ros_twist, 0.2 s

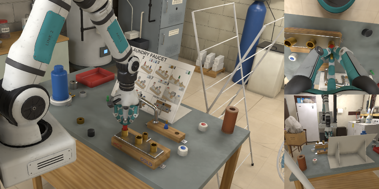R 474 89 972, 0 0 -100, 58 81 0, 6, tips 0 -10 146, 10 -3 147, 7 9 146, -7 10 147, -11 -3 146. Base. Camera -124 -728 1609, 57 69 -45, 79 -61 6

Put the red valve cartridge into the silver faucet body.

twist: {linear: {x: 0.003, y: 0.001, z: -0.055}, angular: {x: 0.00, y: 0.00, z: 0.00}}
gripper: {position: 0.000}
thumb: {thumb_x: 0.000, thumb_y: 0.000, thumb_z: 0.000}
index: {index_x: 0.000, index_y: 0.000, index_z: 0.000}
middle: {middle_x: 0.000, middle_y: 0.000, middle_z: 0.000}
ring: {ring_x: 0.000, ring_y: 0.000, ring_z: 0.000}
little: {little_x: 0.000, little_y: 0.000, little_z: 0.000}
cmd_vel: {linear: {x: 0.000, y: 0.000}, angular: {z: 0.00}}
